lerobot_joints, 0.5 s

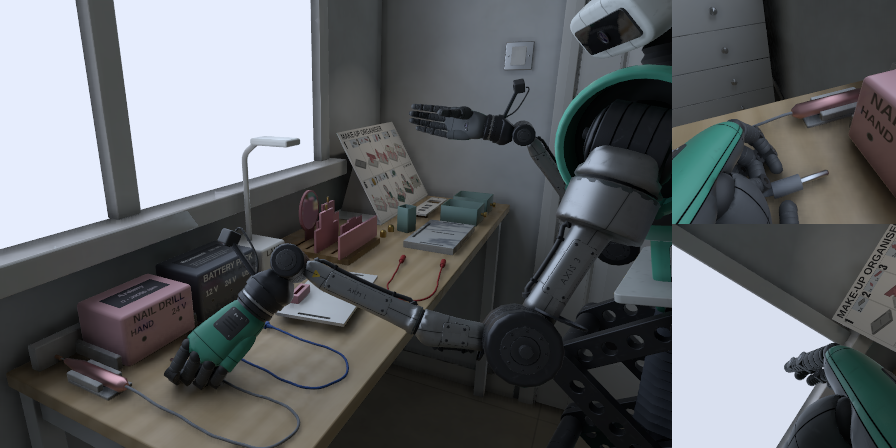R joints 21 14 -10 136 19 -43 99, 534 -77 344, 48 86 17, 87 -48 1, 96, tips 15 -12 123, 21 106 124, 4 106 125, -13 107 122, -28 104 102. L joints 22 24 22 90 -13 -74 90, 531 598 0, 52 9 -85, 19 -98 1, 16, tips 17 -25 106, 17 -68 107, 6 -43 74, -10 -40 66, -22 -39 60. Torso joints 183. Base. Camera -33 933 417, 62 -73 -29, -77 -64 -1
{"right_j1.pos": 20.9, "right_j2.pos": 13.7, "right_j3.pos": -9.9, "right_j4.pos": 136.3, "right_j5.pos": 19.3, "right_j6.pos": -42.8, "right_j7.pos": 98.7, "right_grip.pos": 100, "right_thumb_x.pos": 14.9, "right_thumb_y.pos": -12.0, "right_thumb_z.pos": 123.1, "right_index_x.pos": 21.1, "right_index_y.pos": 105.6, "right_index_z.pos": 124.2, "right_middle_x.pos": 3.9, "right_middle_y.pos": 106.3, "right_middle_z.pos": 125.3, "right_ring_x.pos": -12.6, "right_ring_y.pos": 106.7, "right_ring_z.pos": 121.6, "right_little_x.pos": -28.1, "right_little_y.pos": 104.4, "right_little_z.pos": 102.2, "left_j1.pos": 22.0, "left_j2.pos": 24.4, "left_j3.pos": 21.7, "left_j4.pos": 89.7, "left_j5.pos": -13.2, "left_j6.pos": -73.8, "left_j7.pos": 90.3, "left_grip.pos": 16, "left_thumb_x.pos": 16.7, "left_thumb_y.pos": -25.0, "left_thumb_z.pos": 106.0, "left_index_x.pos": 17.1, "left_index_y.pos": -68.1, "left_index_z.pos": 107.4, "left_middle_x.pos": 6.2, "left_middle_y.pos": -43.4, "left_middle_z.pos": 74.3, "left_ring_x.pos": -10.0, "left_ring_y.pos": -40.3, "left_ring_z.pos": 66.4, "left_little_x.pos": -21.6, "left_little_y.pos": -39.1, "left_little_z.pos": 59.6, "t1.pos": 183.0, "forward.pos": 0.0, "left.pos": 0.0, "turn_left.pos": 0.0}

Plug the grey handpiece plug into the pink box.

{"right_j1.pos": 20.9, "right_j2.pos": 13.7, "right_j3.pos": -9.9, "right_j4.pos": 136.3, "right_j5.pos": 19.3, "right_j6.pos": -42.8, "right_j7.pos": 98.7, "right_grip.pos": 100, "right_thumb_x.pos": 14.9, "right_thumb_y.pos": -12.0, "right_thumb_z.pos": 123.1, "right_index_x.pos": 21.1, "right_index_y.pos": 105.6, "right_index_z.pos": 124.3, "right_middle_x.pos": 3.9, "right_middle_y.pos": 106.3, "right_middle_z.pos": 125.3, "right_ring_x.pos": -12.6, "right_ring_y.pos": 106.7, "right_ring_z.pos": 121.6, "right_little_x.pos": -28.1, "right_little_y.pos": 104.3, "right_little_z.pos": 102.2, "left_j1.pos": 21.9, "left_j2.pos": 24.4, "left_j3.pos": 21.6, "left_j4.pos": 89.4, "left_j5.pos": -13.4, "left_j6.pos": -73.3, "left_j7.pos": 90.5, "left_grip.pos": 11, "left_thumb_x.pos": 17.7, "left_thumb_y.pos": -30.0, "left_thumb_z.pos": 106.0, "left_index_x.pos": 18.1, "left_index_y.pos": -63.1, "left_index_z.pos": 107.4, "left_middle_x.pos": 6.2, "left_middle_y.pos": -43.4, "left_middle_z.pos": 74.4, "left_ring_x.pos": -10.1, "left_ring_y.pos": -40.4, "left_ring_z.pos": 66.5, "left_little_x.pos": -21.0, "left_little_y.pos": -39.1, "left_little_z.pos": 60.2, "t1.pos": 183.0, "forward.pos": 0.0, "left.pos": 0.0, "turn_left.pos": 0.0}
